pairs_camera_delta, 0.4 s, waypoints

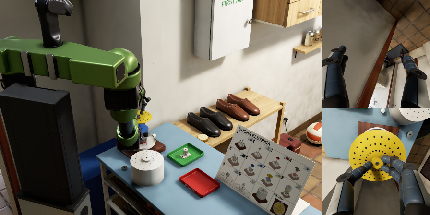R -119 36 2044, 2 87 49, -59 40 -70, 18, tips 0 -16 144, 12 20 146, -12 17 146. L -836 -44 2183, -20 56 81, -37 72 -59, 126, tips 0 75 145, 12 -74 147, -12 -74 147. Base. Camera 2129, -2 -87 -49

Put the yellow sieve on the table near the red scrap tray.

R: position x=+54 y=+31 z=-134 rotation rx=+1.4 ry=+14.5 rz=+7.9 grip=-14 thumb thumb_x=+0 thumb_y=+11 thumb_z=-5 index index_x=+0 index_y=-9 index_z=-3 middle middle_x=+0 middle_y=-10 middle_z=-3 | L: position x=+0 y=+0 z=+0 rotation rx=+0.0 ry=+0.0 rz=+0.1 | base forward=+0 left=+0 turn_left=+0.0
